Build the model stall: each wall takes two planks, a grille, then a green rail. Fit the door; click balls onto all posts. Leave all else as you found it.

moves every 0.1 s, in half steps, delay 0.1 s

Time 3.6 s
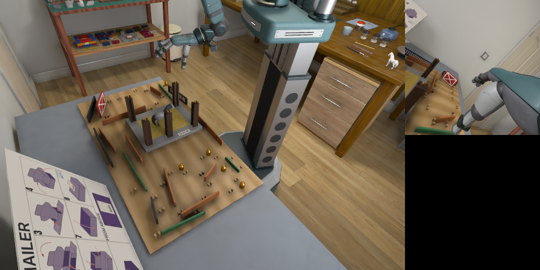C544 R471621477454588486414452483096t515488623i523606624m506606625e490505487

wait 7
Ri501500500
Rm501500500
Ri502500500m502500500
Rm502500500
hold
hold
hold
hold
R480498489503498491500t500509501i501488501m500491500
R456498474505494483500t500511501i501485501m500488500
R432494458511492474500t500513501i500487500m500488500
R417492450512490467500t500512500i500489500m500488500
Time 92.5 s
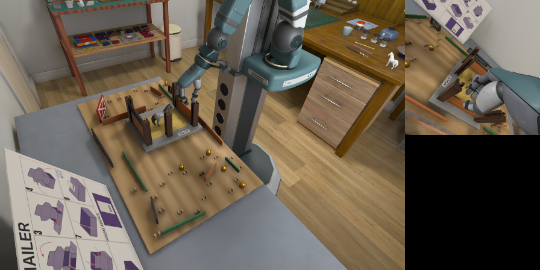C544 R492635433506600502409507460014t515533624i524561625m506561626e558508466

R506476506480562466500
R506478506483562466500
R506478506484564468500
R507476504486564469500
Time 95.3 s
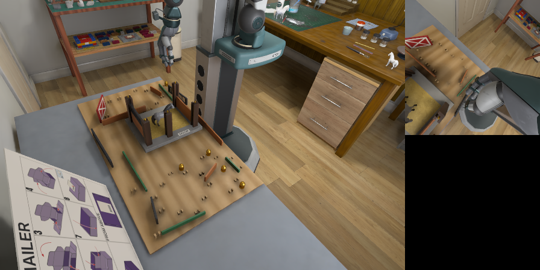C544 R470621474526581447447558562014t515533624i524561625m506561626e538505511

hold
hold
hold
hold
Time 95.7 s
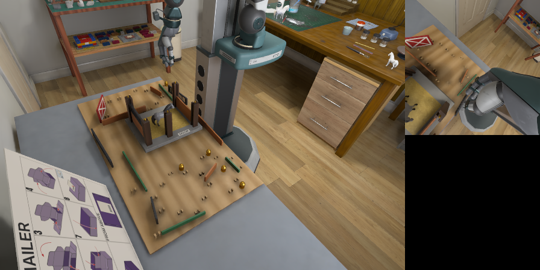C544 R470621473526581448446557562014t515533624i524561625m506561626e538505510

hold
R501490501500510497500
R504484501501520493500
R508496500503536486500
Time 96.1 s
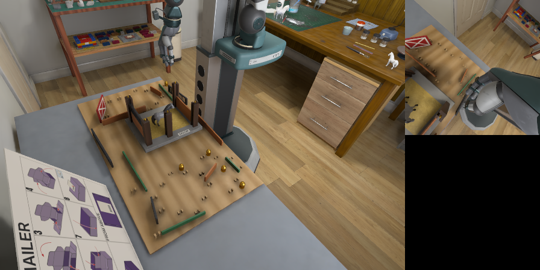C544 R471619473524580446452559565014t515533624i524561625m506561626e539505511

R511516500504550482500
R513530501507560479500
R513532501510562479500
R514530500514562480500
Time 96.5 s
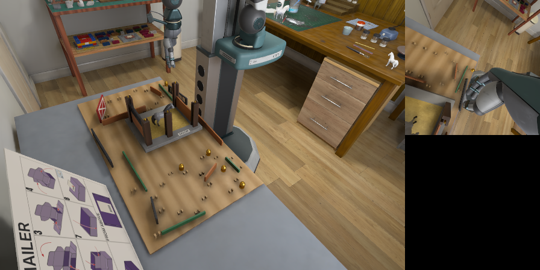C544 R473623473515580442485560579014t515533624i524561625m506561626e536506509

R513530498517562480500
R514532497520560483500
R514532497522560486500
R514532497525560486500
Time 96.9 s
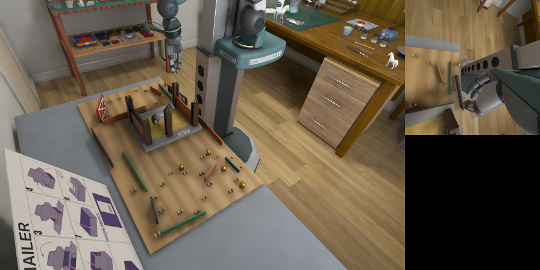C544 R475631473499587451533547582014t515533624i524561625m506561626e526509503

R513532498530558487500
R511538497530554490500
R510544496528548494500
R507550499518530496500
